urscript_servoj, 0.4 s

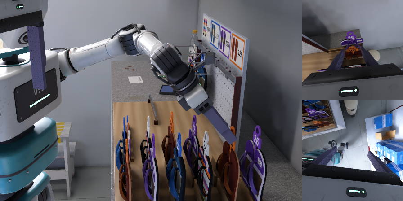R joints -2 140 39 86 -35 115 -151, 311 -312 1345, 0 0 -100, 0 -100 0, 128. L joints 112 7 -100 70 -107 86 83, 654 69 1147, 60 24 -77, 36 -93 0, 68. Torso joints 392. Base. Camera 702 -836 1572, -25 90 -36, 96 28 1
servoj([-0.0368, 2.4429, 0.6826, 1.5090, -0.6139, 2.0078, -2.6314]) # right
rq_move(0) # right
servoj([1.9572, 0.1292, -1.7432, 1.2208, -1.8622, 1.5047, 1.4483]) # left
rq_move(120) # left
set_torso([0.392])
set_base([0.000, 0.000, 0.0000])

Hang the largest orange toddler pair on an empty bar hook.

servoj([1.9080, 0.1281, -1.7676, 1.1763, -1.8949, 1.4497, 1.4293]) # left
set_base([0.000, 0.000, -0.0004])
